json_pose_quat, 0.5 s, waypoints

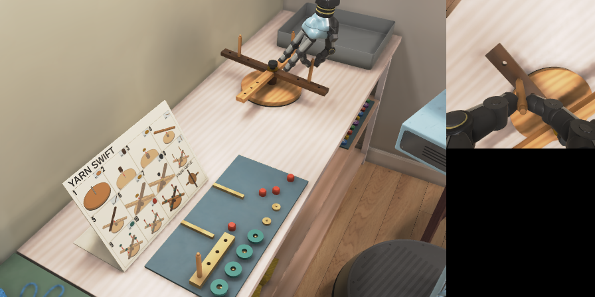R 653 -74 174, 6 6 -100, 50 86 8, 6, tips 0 -14 175, 30 106 172, 0 15 177, -30 103 174. Base. Camera -171 1125 1006, 55 -52 -65, -69 -73 -1
{"arm": {"position": [0.653, -0.074, 0.174], "rotation": [0.023, 0.259, 0.965, 0.037], "gripper": 0.006, "thumb": [0.000, -0.014, 0.175], "index": [0.030, 0.106, 0.172], "middle": [0.000, 0.015, 0.177], "ring": [-0.030, 0.103, 0.174]}, "base": [0.000, 0.000, 0.000]}

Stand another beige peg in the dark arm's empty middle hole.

{"arm": {"position": [0.653, -0.074, 0.168], "rotation": [0.022, 0.259, 0.965, 0.036], "gripper": 0.000, "thumb": [0.000, 0.010, 0.162], "middle": [0.000, -0.024, 0.154], "ring": [-0.030, 0.109, 0.170]}, "base": [0.001, 0.000, 0.000]}
